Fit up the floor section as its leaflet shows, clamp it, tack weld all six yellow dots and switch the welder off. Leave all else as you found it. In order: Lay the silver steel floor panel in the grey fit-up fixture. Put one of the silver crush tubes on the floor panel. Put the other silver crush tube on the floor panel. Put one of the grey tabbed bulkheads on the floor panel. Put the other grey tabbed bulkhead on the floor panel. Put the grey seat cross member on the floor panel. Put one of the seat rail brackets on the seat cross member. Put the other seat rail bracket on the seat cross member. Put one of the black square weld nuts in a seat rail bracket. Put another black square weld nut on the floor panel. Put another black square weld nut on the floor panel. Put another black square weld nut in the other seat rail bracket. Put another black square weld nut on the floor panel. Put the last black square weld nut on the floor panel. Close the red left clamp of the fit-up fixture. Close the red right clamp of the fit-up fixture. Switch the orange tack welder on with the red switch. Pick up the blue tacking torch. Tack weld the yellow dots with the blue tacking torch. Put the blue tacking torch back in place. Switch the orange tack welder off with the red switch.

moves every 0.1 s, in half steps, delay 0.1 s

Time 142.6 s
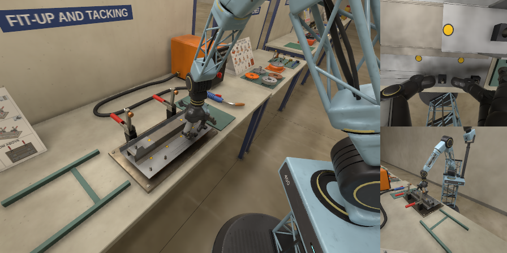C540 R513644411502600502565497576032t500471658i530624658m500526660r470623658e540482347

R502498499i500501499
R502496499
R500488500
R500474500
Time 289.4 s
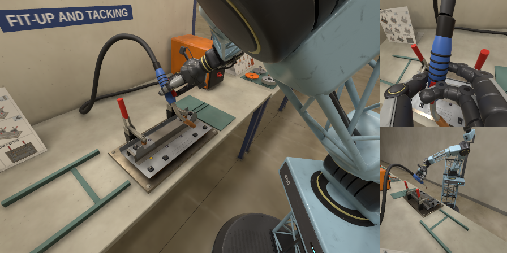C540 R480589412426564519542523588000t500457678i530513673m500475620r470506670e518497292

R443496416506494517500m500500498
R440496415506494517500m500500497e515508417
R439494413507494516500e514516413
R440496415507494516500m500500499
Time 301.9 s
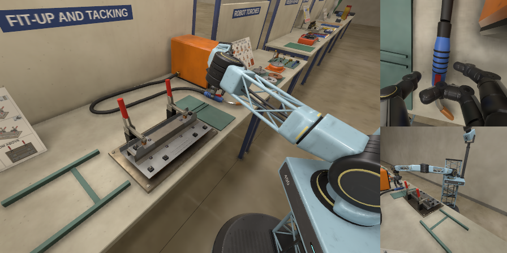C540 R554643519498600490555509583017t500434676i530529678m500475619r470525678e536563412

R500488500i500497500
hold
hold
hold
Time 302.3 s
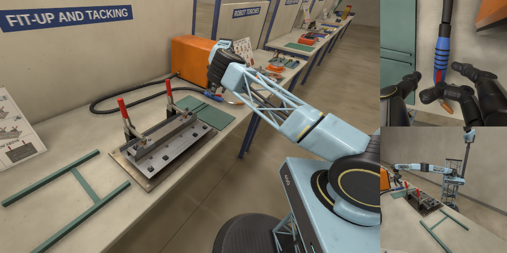C540 R554641519498599490555509583017t500435676i530525678m500475619r470525678e537562412

R502482504498504505500t500508500i500516500m500546552r500516500
R505462506496508511500t500511500m500566559
R512434517491514519500t500513500e560464530
R515424524489520529500t500512500e584464546
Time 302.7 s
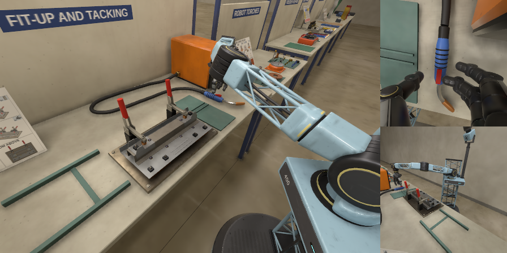C540 R555634521491599488558515580062t500444676i530539678m500530676r470539678e542558415

R522440534485528540500t500512500e610474556
R527468536484536549500t500502500i500499500m500502500r500499500e618486559
R529490540482540554500t500508499i500494499m500495499r500494499e620504552
R529500540483542556500t500502500i500501500m500501500r500501500
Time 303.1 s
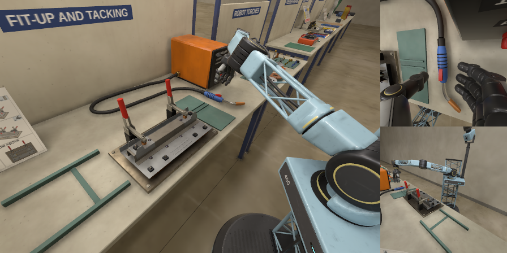C540 R559625528459590483566541563063t500453676i530539678m500539678r470539678e564555426

R526504539485542555500i500501500m500501500r500501500
R526506539484542553500t500502500i500503500m500503500r500503500
R525504537488544551500i500501500r500501500
R525506537491548548500m500501500
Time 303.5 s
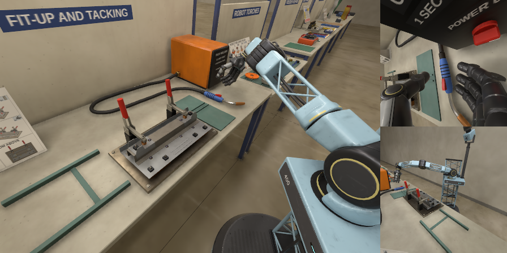C540 R563625536427568491561570538061t500456676i530540678m500540678r470540678e582558432

R522504534493552547500e518486501
R521506532494554544500e509482500
R522512534494554544500e503484497
R519512533495554542500
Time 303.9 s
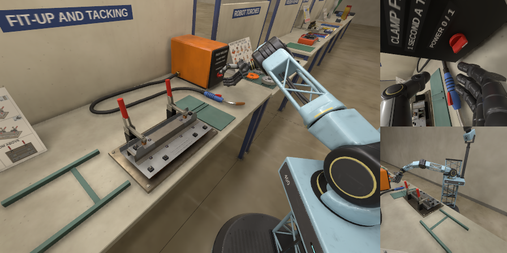C540 R567626544411542517545588515061t500456676i530540678m500540678r470540678e586555433

R519516533494554540500
R518520531494554540500
R518524529495554537500e491486495
R515524528495550533500e486488493
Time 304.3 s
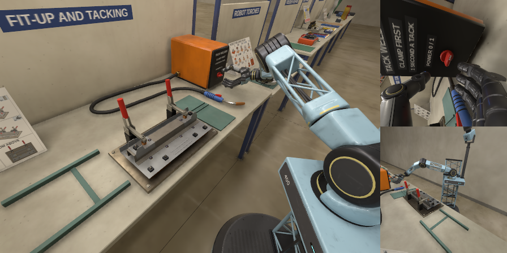C540 R571628551414519548521598499061t500457676i530540678m500540678r470540678e586552432

R509520520495540524500
R508516514498528514500
R503508507499516507500
hold
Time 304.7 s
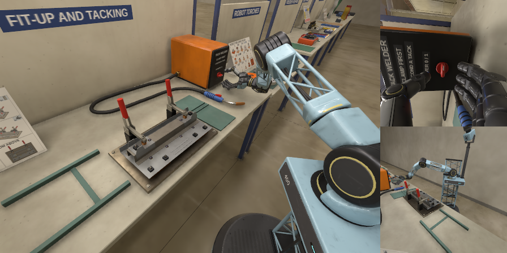C540 R573631555424510564508599493061t500457676i530540678m500540678r470540678e584550431

hold
hold
hold
R488502508t500503500i500497500m500497500r500497500
R477504517t500507500i500493500m500493500r500494500
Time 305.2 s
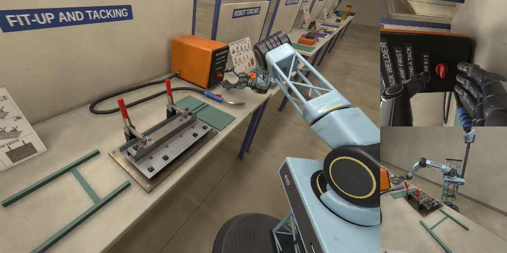C540 R572631555425510565508599493060t500457676i530540678m500540678r470540678e584550431

R469504523t500510500i500490500m500490500r500491500
R473500523t500511500i500489500m500489500r500489500
R481498515t500512500i500489500m500489500r500489500
R489500509t500512500i500489500m500489500r500489500
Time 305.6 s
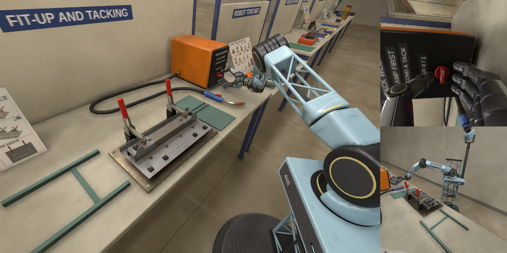C540 R567632560425510565508599493036t500468676i530527678m500528678r470528678e583553432

R495500504t500512500i500489500m500489500r500489500
Rt500503499i500499500m500499500r500499500
Rt500510497i500495499m500495499r500495499
R499498498t500502500i500498500m500498500r500498500
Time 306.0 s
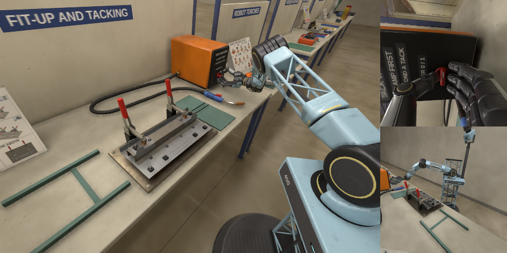C540 R566632560425510565508599493019t500478675i530520678m500520678r470520678e583553432

Rt500503501i500497500m500496500r500496500
Rt500501500i500499500m500499500r500499500
Rt500503499i500498499m500498499r500498499
R500500500505500496500r500499500
R500500500509498491500m500499500e488508499
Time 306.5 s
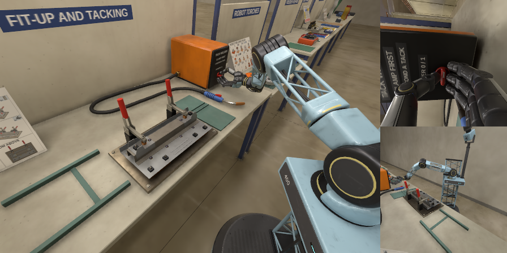C540 R566632560425510565508599493012t500481675i530517677m500516677r470517677e583553432

R500500500519496483500i500499500
R498500501530496474500
R498498501549494458500t500503500m500499500r500499500
R498500501563490445500t500503499i500499500e465526496
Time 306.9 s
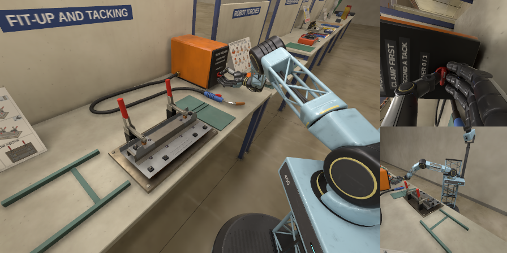C540 R566632560425511565522597510010t500482674i530516677m500516677r470516678e579555431

R498500501573488437500t500504499i500498500m500498499r500498499
R498500501576488435500t500505499m500496499r500498499e460536494
R498500501578490434500t500505498i500498499r500498499
R500502500578490434500t500506498i500498500m500495499r500498500e458538490
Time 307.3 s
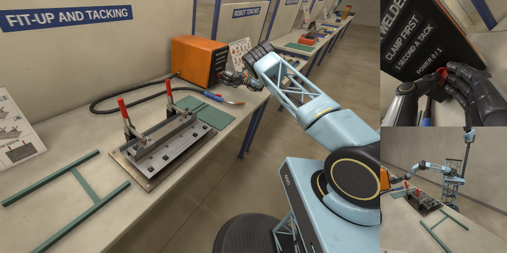C540 R566631560424511564556562555010t500483675i530514677m500516678r470515677e572562430

R500500500577490433500t500507498i500497500r500498500
R500500500577490433500t500508497m500494498r500498499e462546493
R500500500573490439500t500509497i500497499m500493498r500497499
R499500503558492452500t500510496e490518498
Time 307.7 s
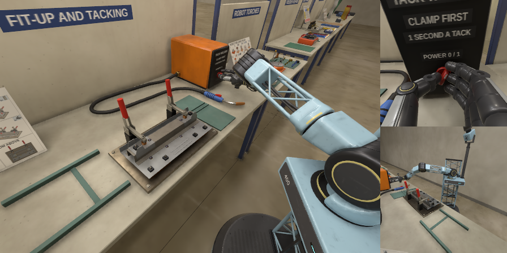C540 R566631560425511565565496576009t500484675i530511677m500516678r470512676e564570428

R501500502540494467500t500510496i500498499m500492498r500497500e510490502
R501500502520498482500t500511496i500498499
Rt500512495i500498499
Ri500498499m500492497r500498499
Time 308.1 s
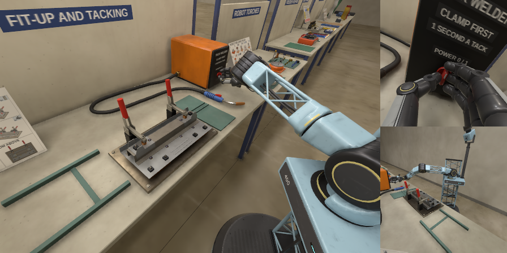C540 R566632560425511565559465573008t500484675i530509676m500515678r470509676e565568429

R502500504t500513495i500498500m500490497r500498499
Ri500498500r500498499
R503500503489500509500t500506498i500499500m500495499r500499500e522482505
R503500503473504523500t500499500i500501500m500500501r500501501e544454511
R505500502467504528500i500502500m500501500r500502501e553448511
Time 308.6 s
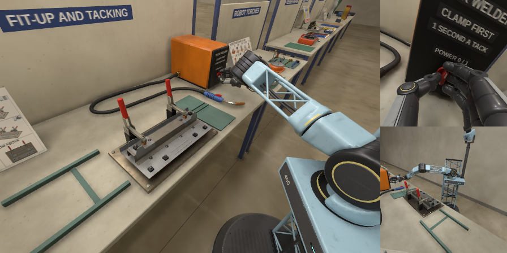C540 R566632560425510565560471574008t500484675i530507675m500515678r470508675e568565429

R506500499473504523500t500499500i500503500r500503501e543458507
R508500494479502516500i500503500m500502499r500503500
R512498488481502515500t500499499i500503500m500502500r500503500
R520498482485502511500t500495499i500507500m500506500r500507500
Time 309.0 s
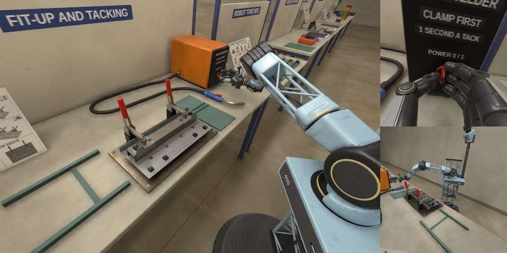C540 R567632559425510565565494576012t500482675i530510675m500517677r470511676e574558430

R531500475t500490500i500513502m500509500r500512501
R533498472t500488501i500516503m500511501r500515502
R535500471t500487501i500516502m500512500r500515501
R523500479t500487501i500514501m500512500r500514501
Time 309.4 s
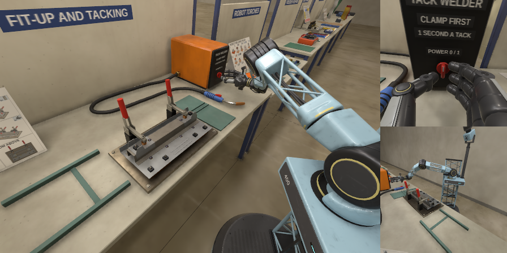C540 R573631555425511566566500575031t500472675i530524677m500527678r470524677e576555430

R512500488t500487500i500513500m500512500r500513500
Ri500510500r500510500
R500500500
hold
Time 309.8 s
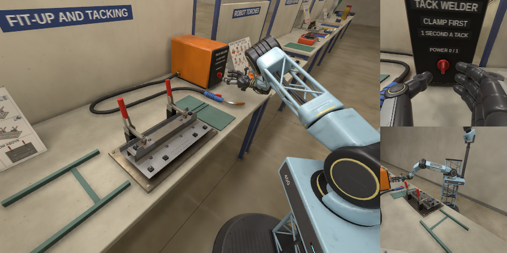C540 R575632552425511565566500575057t500459676i530539678m500539678r470539678e577554430

hold
hold
R506488493t500498500i500502500m500502500r500502500
R514474487t500494500i500506500m500506500r500506500
R524456480t500491500i500509500m500509500r500509500e499468492
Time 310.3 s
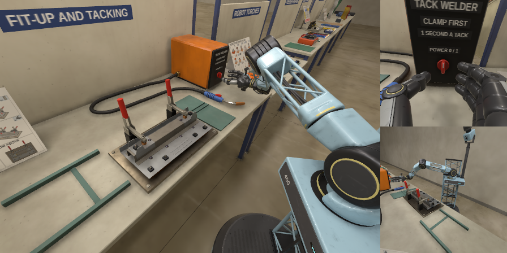C540 R576631552425511565566500575061t500457676i530541678m500541678r470541678e577552430

R529444476t500489500i500511500m500511500r500511500
R531438471t500489500i500510500m500510500r500510500
R533432470501498502500m500507500
R535436471e507452486
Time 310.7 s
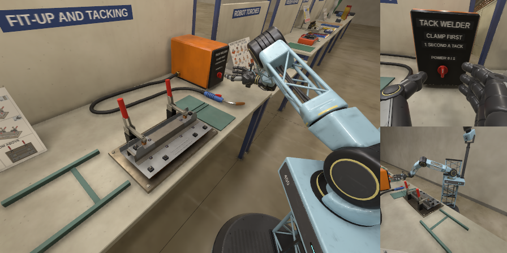C540 R582619547425511566566500575084t500445676i530553678m500553678r470553678e577542427

R534440474e505458487
R523452479
R517466484
hold
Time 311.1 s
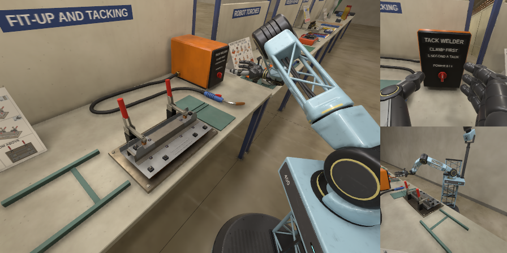C540 R587608542425510565565500576089t500443676i530555678m500555678r470555678e578535425

R503496497
R500500500
hold
hold
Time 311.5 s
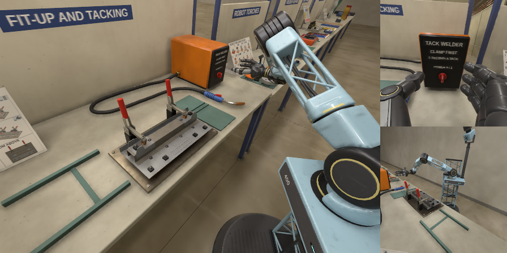C540 R588607541425510565565500576089t500443676i530555678m500555678r470555678e578534425

hold
hold
hold
hold
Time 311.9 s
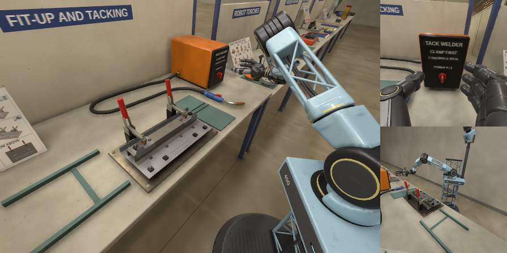C540 R588607541425510565565500576089t500443676i530555678m500555678r470555678e578534425

hold
hold
hold
hold
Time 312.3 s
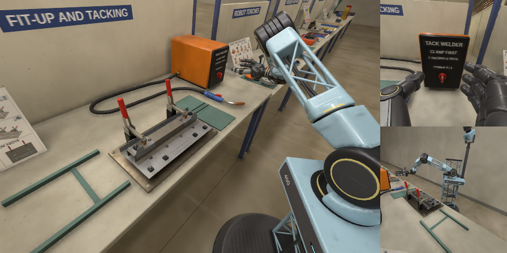C540 R588607541425510565565500576089t500443676i530555678m500555678r470555678e578534425

done
